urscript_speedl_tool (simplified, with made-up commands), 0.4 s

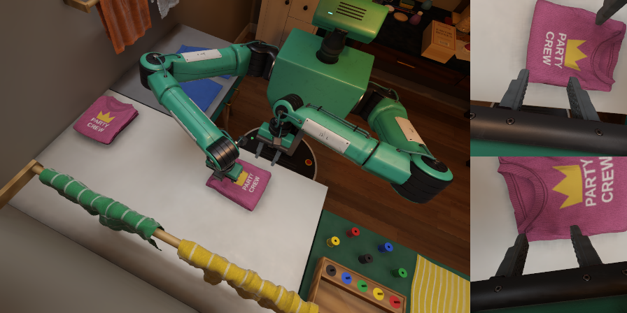R 35 775 362, 9 99 15, 88 0 -48, 55. L 173 726 409, -15 94 -30, -88 1 47, 50. Base. Camera 1664, 8 87 49, 100 -9 0

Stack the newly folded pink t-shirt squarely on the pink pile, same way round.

right: speedl(in_tool([0.015, 0.049, -0.003, 0.00, -0.11, 0.00]), a=5)
right: rq_move(127)
left: speedl(in_tool([0.036, -0.176, -0.039, 0.00, 0.11, 0.00]), a=5)
left: rq_move(138)
set_base([0.000, 0.000, 0.000])
